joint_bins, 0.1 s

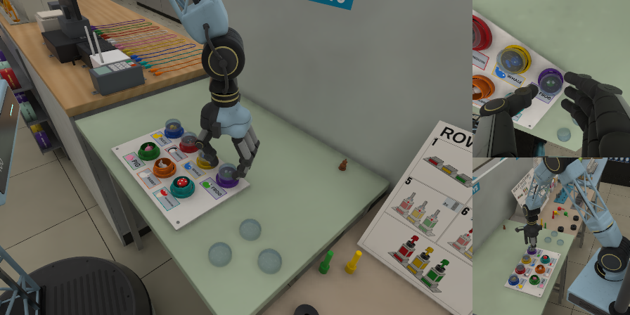R joints -6 34 -16 121 19 25 19, 608 -82 72, 2 -2 -100, 71 -70 3, 50, tips 0 -37 175, 30 32 178, 0 36 178, -30 32 178. Torso joints 531. Base. Camera 381 -567 548, 35 67 -65, 90 -44 2

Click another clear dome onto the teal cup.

131 126 127 127 126 131 126 116 128 125 128 128 131 128 128 131 128 128 131 128 128 128 128 128
